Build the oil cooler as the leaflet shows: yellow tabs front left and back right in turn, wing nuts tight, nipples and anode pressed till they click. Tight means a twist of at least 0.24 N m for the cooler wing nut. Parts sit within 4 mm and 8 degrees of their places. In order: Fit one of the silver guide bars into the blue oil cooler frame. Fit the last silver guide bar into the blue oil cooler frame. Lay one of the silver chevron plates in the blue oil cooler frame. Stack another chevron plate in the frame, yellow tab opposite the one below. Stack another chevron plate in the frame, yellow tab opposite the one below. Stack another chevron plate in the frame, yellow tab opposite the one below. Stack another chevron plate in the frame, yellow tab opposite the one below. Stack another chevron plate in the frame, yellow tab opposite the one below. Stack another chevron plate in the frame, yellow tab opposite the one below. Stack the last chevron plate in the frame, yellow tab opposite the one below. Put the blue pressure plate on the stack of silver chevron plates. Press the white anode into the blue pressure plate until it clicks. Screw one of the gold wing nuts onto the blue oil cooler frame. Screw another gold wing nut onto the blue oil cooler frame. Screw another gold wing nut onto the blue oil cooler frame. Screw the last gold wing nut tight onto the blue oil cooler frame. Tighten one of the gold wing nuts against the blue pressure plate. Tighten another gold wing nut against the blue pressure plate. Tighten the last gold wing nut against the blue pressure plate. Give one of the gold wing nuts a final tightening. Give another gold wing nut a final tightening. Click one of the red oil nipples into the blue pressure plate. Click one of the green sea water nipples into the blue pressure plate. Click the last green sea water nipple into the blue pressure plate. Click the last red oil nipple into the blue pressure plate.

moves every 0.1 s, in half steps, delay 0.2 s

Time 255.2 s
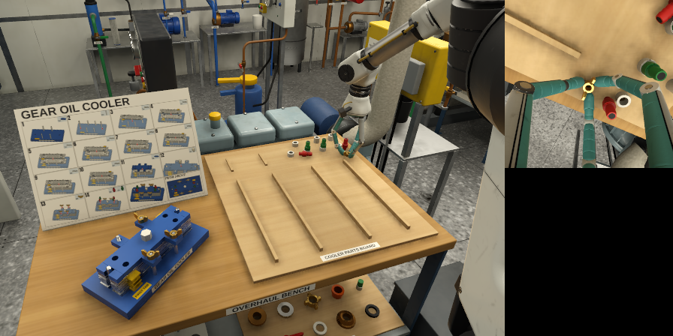C534 R579652500500600500473500596017t500486700i513507700m487508700e611519434

Ri501500500m505497500
Rt500506499i495497498m504497498
Rt500511497i488493496m508495496
Ri487493496
Ri489492496
R499484496m508496497
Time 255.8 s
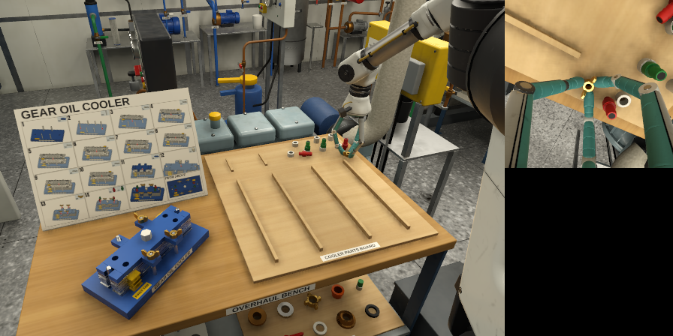C534 R579652500500600500473500596013t500486700i511507700m490506700e611519434

R500466497e510502494
R499438496500492500500i490491496
R496410493500480500500
R480392480500458500500
R457384463500436500500
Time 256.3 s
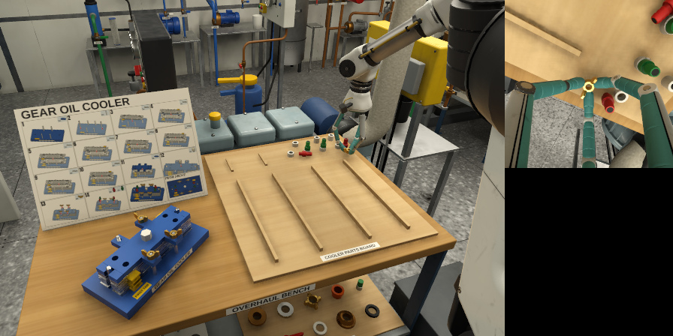C534 R579647500500600500472500596012t500487700i510507700m490506700e614518433

R424404441500418500500t500509497i489490495m510496496e521478484
R400440423499408498500t500511496i487489494m511495495e505492496
R381474410499402498500t500512496i486488494m512494495
R374492406499398498500i486489494
R373496404498394501500
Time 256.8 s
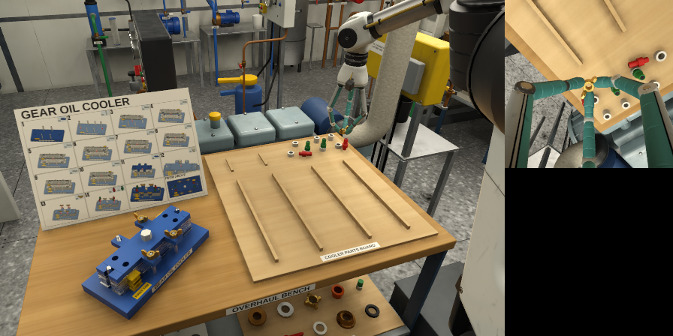C534 R568626491500600501430500571012t500487699i511506700m491506699e622510427

R374498403498390501500e454512530
R374498406498386501500e448516532
R373498404500382500500e437522537
R374498406500382500500e430524538
R376498404498382501500e424528538
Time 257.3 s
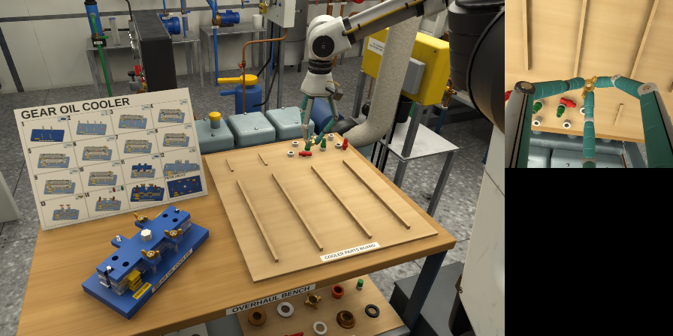C534 R543625472500600501400500505011t500487699i511506700m491506699e614511432

R378498404498382501500
R378498407498380501500
R380498406500380500500
R378498407500382500500i486488493m511495496
R380496406500382500500
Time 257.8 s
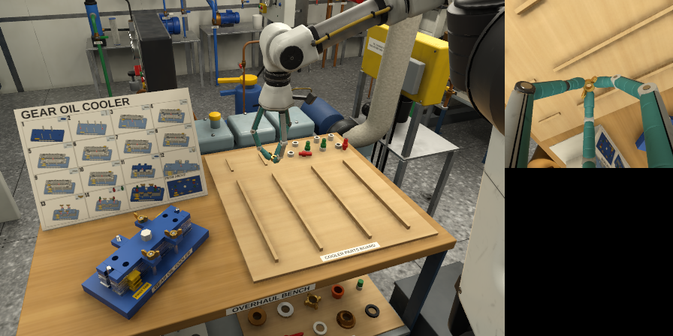C534 R512625449500600500444500417011t500487699i511506700m491506699e597516440

R380498406500380500500
R378498404500380503500
R376498404500382503500
R376496404500386503500t501511496m509495497e365538491
R377496403501388502500
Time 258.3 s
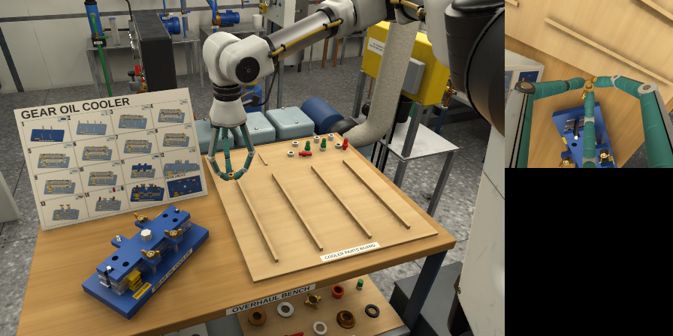C534 R487625431500600500524500403011t500487699i511506700m491506699e571525445

R377496403501390502500
R378496404501394502500
R378496404501400502500
R378498404501404502500
R387502411500414500500e378514440
